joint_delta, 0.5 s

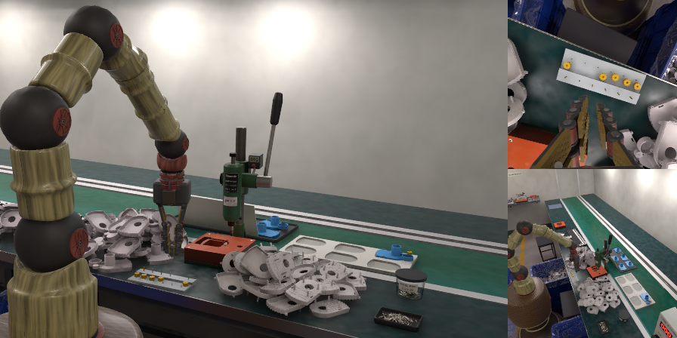R joints -6 -8 46 95 0 45 162, 507 52 88, 2 0 -100, -40 92 -1, 12. Torso joints 70. Base. Camera -725 -763 596, 89 42 -20, 43 -90 3

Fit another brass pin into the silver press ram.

R470501512511498494580500 B500500500
